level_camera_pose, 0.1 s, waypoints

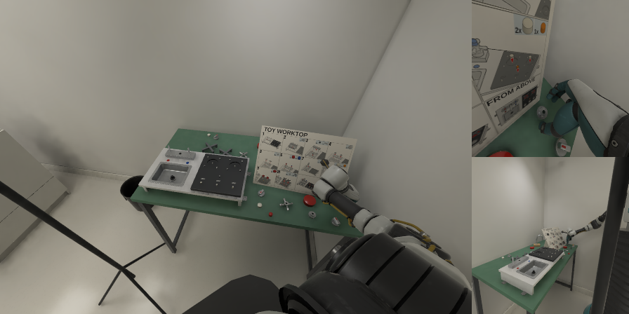R 467 723 464, 0 100 0, 99 0 13, 52, tips 15 13 125, 24 80 126, 7 80 125, -10 40 66, -22 39 59. Base. Head -30 44. Camera 1568, 0 70 72, 100 0 0
R617681366500600500599500513052t500500500i500500500m500500500r500500500l500500500 B500500500 E500500

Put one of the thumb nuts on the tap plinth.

R617687366500600500599500513044t500504500i500496500m500496500r500500499 E501500
